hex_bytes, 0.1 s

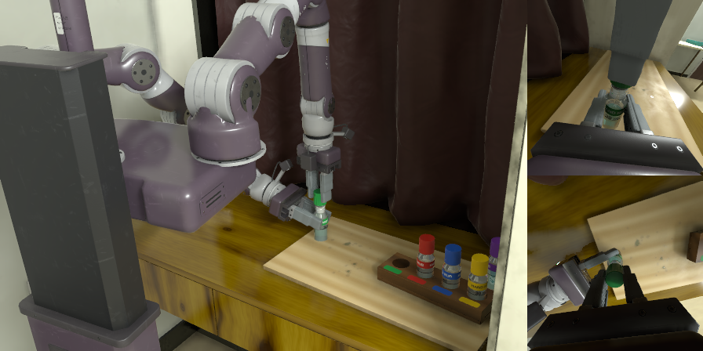R 93 635 1247, 0 100 -1, 70 0 -72, 29. L 96 704 1247, 80 26 -55, -56 0 -83, 33. Base. Camera 770, -3 42 91, 100 6 0

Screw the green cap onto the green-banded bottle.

800802810800800800BD8800800800800800800ACE800800800
